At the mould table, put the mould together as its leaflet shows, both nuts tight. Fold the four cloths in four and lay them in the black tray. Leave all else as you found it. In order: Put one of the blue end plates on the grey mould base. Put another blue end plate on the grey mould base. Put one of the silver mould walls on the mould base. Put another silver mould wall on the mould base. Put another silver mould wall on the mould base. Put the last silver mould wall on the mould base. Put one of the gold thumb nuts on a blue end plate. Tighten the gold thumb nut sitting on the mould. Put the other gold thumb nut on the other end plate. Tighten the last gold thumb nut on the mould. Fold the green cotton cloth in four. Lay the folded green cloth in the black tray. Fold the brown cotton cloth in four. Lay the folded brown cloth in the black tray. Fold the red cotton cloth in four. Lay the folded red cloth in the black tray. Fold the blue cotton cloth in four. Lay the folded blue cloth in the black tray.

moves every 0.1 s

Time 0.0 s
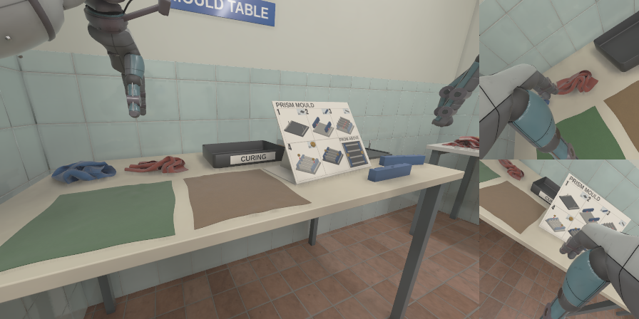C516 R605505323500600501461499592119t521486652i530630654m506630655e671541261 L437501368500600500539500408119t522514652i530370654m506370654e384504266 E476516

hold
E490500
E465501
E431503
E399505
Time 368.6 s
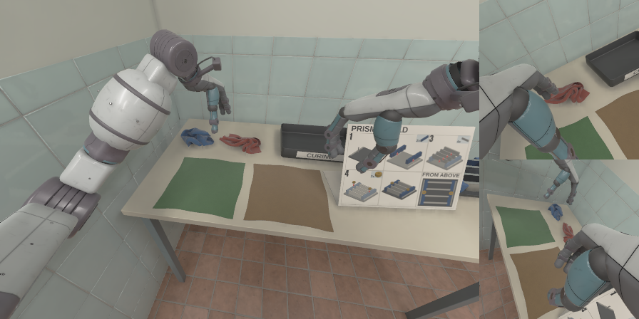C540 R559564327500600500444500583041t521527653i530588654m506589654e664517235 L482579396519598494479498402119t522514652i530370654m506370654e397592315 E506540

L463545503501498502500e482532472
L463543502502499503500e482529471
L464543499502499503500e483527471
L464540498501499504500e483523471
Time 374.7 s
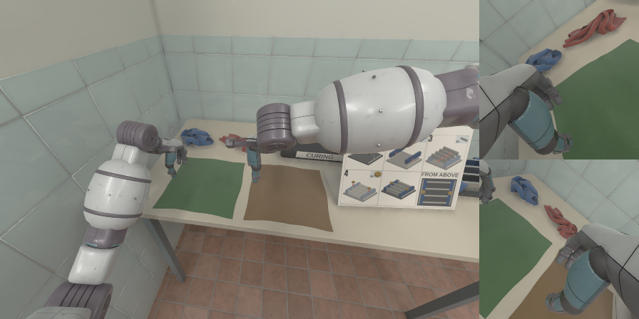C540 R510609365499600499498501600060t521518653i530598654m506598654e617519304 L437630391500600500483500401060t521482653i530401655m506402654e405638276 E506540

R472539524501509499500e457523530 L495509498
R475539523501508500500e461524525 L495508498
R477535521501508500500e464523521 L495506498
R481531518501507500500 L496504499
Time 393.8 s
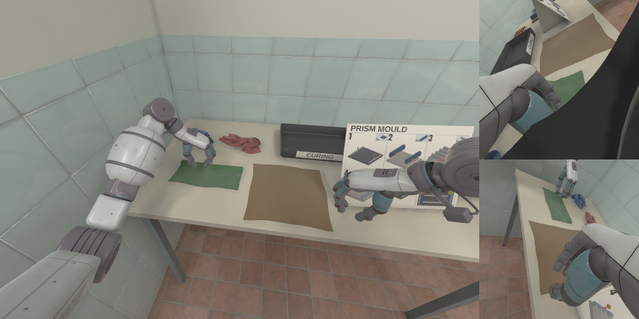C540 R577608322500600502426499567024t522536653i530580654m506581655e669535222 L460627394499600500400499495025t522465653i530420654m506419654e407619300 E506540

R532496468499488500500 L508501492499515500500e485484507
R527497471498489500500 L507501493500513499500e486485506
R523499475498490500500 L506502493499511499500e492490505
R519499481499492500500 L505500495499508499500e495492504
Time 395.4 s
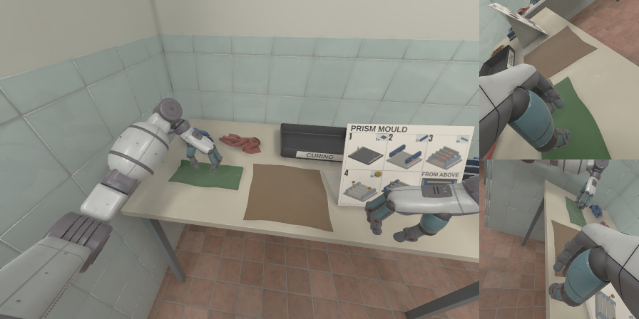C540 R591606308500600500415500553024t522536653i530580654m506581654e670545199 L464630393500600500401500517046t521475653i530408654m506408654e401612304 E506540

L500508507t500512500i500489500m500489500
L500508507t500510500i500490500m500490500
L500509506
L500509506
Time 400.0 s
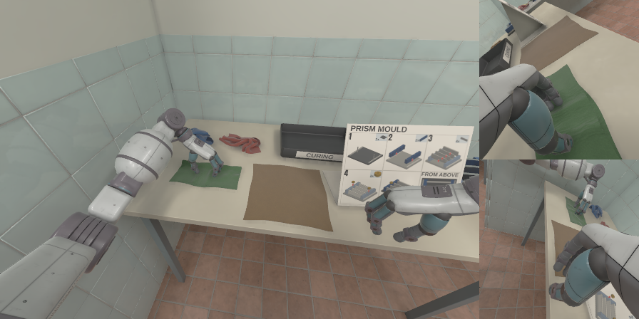C540 R591606308500600500415500553024t522536653i530580654m506581654e670545199 L464641398500600500401500517057t521482653i530404655m506405654e404613305 E506540

Li500505500
Lt500495500i500505500m500504500
Li500505500m500504500
Lt500495500i500505500m500504500
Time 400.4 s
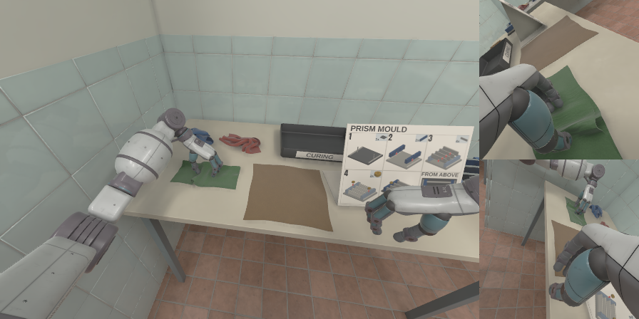C540 R591606308500600500415500553024t522536653i530580654m506581654e670545199 L464641398500600500401500517049t521479653i529409655m506410654e404613305 E506540

Lt500495500i500505500m500504500
Lt500495500i500505500m500504500
Lt500495500i500505500m500504500
Lt500495500i500505500m500504500
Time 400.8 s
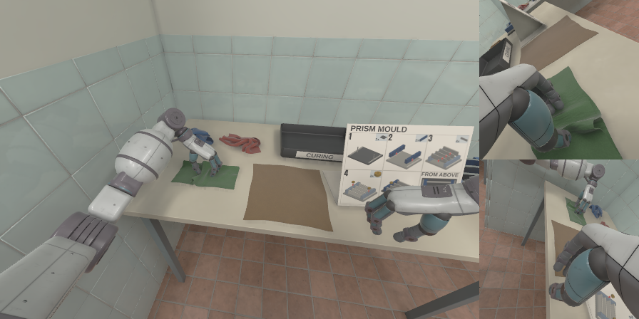C540 R591606308500600500415500553024t522536653i530580654m506581654e670545199 L464641398500600500401500517040t521475653i529414655m506415654e404613305 E506540

Lt500495500i500505500m500504500
Lt500494500i500505500m500504500
Lt501494500i500505500m500504500
Lt501494500i500505500m500504500
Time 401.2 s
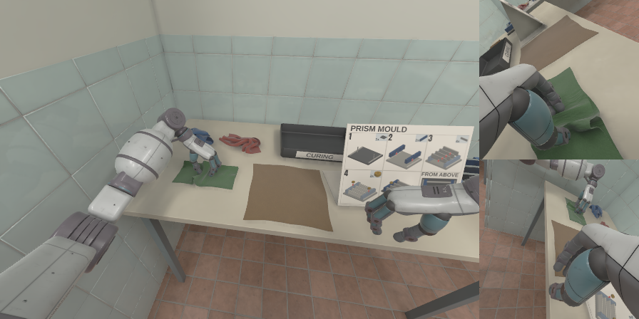C540 R591606308500600500415500553024t522536653i530580654m506581654e670545199 L464641398500600500401500517031t521471654i529420655m506419654e404613305 E506540

Lt500494500i500505500m500504501
Lt500493500i500505500m499504501
Lt500493500i500506500m499505500
Lt500493500i500506500m500506500
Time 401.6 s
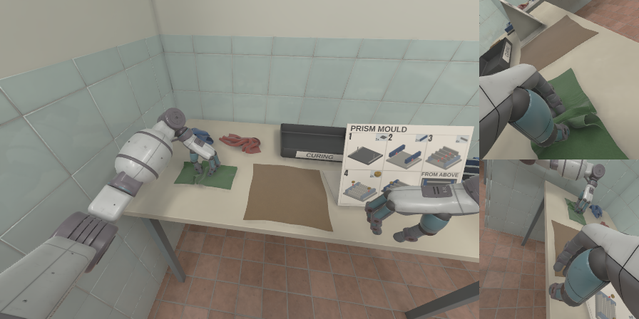C540 R591606308500600500415500553024t522536653i530580654m506581654e670545199 L464641398500600500401500517020t521465654i529425655m506424655e404613305 E506540

Lt500493500i501506500m500506500
Lt501492499i501506500m500505500
Lt501492499i500506499m500506499
Lt501497499i500507499m500506499
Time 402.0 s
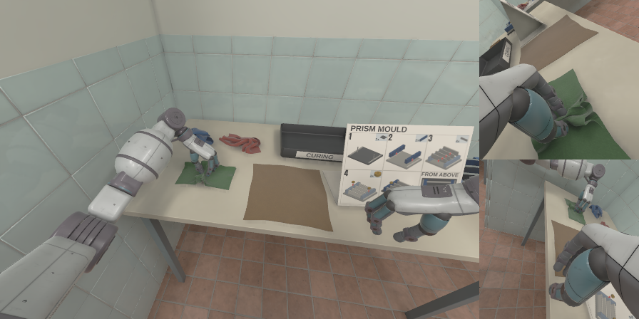C540 R591606308500600500415500553024t522536653i530580654m506581654e670545199 L464641398499600500401499517008t521459654i530432655m506431655e404613305 E506540

Li500507499m500506499
Lm500505500
Li500505499m500505500
Lt500492498m500501499
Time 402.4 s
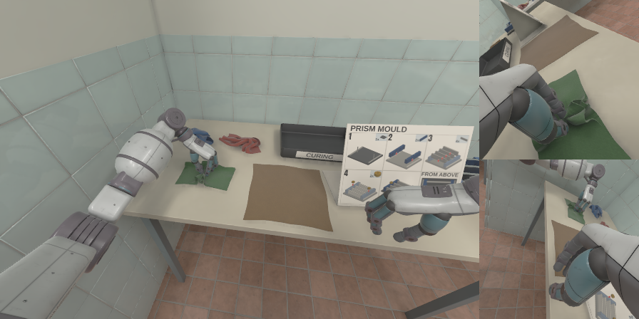C540 R591606308500600500415500553024t522536653i530580654m506581654e670545199 L464641398500600500401500517003t521460654i530437655m505437655e404613305 E506540

Lt501481495i499511496m501504498
Lt503472491i498517493m501507496
Lt503470489i498518492m501508496
Lt503470489i499519491m501509495
hold
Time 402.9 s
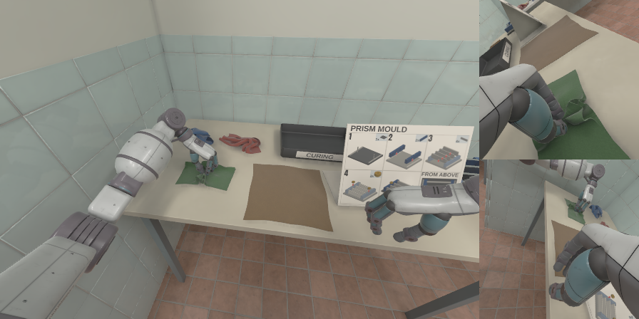C540 R591606308500600501415500553024t522536653i530580654m506581654e670545199 L464641398500600500401500517001t519458653i527437655m506437654e404613305 E506540

hold
Li496518492
Li494516493
hold
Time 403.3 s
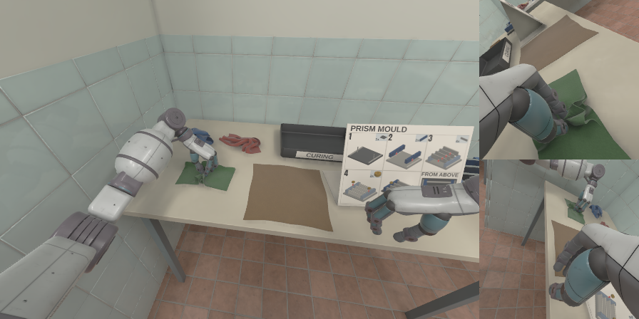C540 R591606308500600501415500553024t522536653i530580654m506581654e670545199 L464641398499600500401499517001t521459654i533439654m507436654e404613305 E506540

hold
Lt504469489
L500504500
L500499500500500500500
L500493500501500500500m500510495
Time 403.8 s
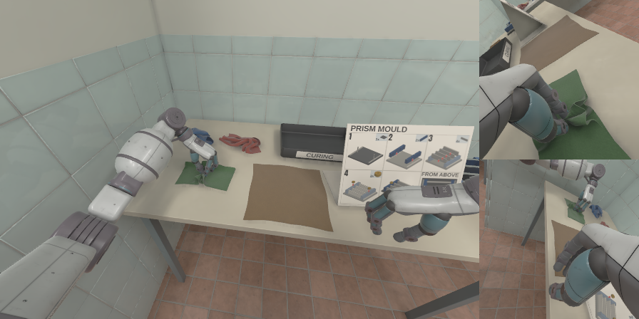C540 R591606308500600500415500553024t522536653i530580654m506581654e670545199 L464640397499600500401499517000t521459654i534440654m507436654e404613305 E506540

L499485500502500499500
L500478499503500499500
L500475499
L500477499502500500500
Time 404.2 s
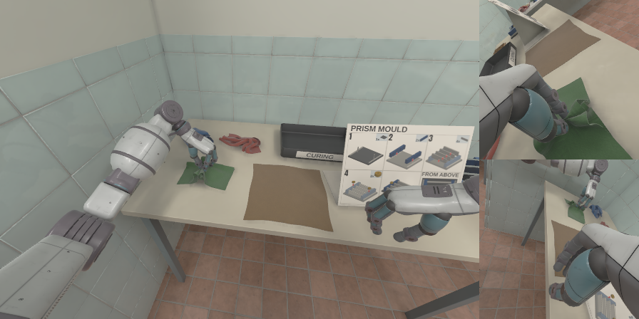C540 R591606308500600500415500553024t522536653i530580654m506581654e670545199 L464632397500600503401499517000t521459654i534440654m506436655e402611305 E506540

L500480500502500500500t503469488
L500483500502500499500
L500485501
L500489500501500500500
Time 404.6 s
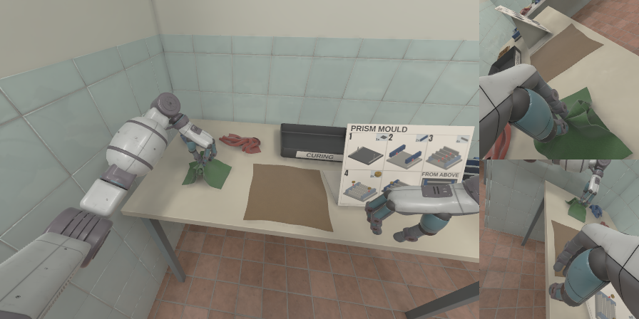C540 R591606308500600500415500553024t522536653i530580654m506581654e670545199 L464625397501600506401500516000t521459654i534440654m506436655e401610306 E506540

hold
L500498500
hold
L500500500
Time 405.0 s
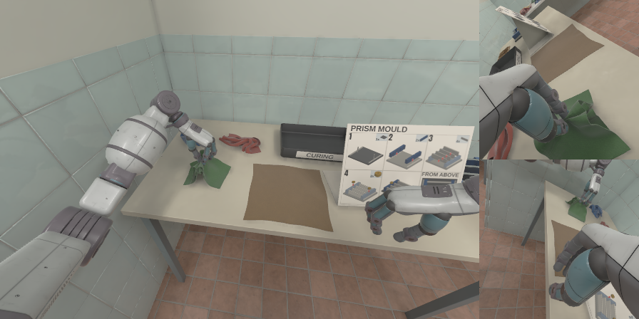C540 R591606308500600500415500553024t522536653i530580654m506581655e670545199 L464624397500600506401499517000t521459654i534440654m506436655e401609307 E506540

hold
hold
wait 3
L501492501501500500500
L502483502
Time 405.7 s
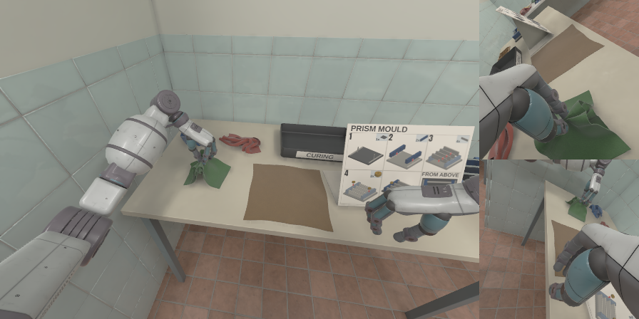C540 R591606308500600500415500553024t522536653i530580654m506581654e670545198 L464622397500600507401499516000t521459654i534440654m506436655e401609307 E506540

L504472503502500499500
L505468503
L510466504502500500500
L515467504502500500500
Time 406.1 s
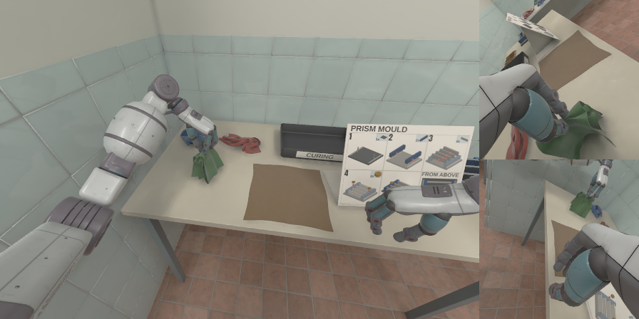C540 R591606308500600500415500553024t522536653i530580654m506581654e670545199 L467609399501600510401499516000t521459654i534440654m506436655e403604311 E506540

L524472504
L531476505501500500500
R500500500 L536481505501500500500
L537482505502499500500
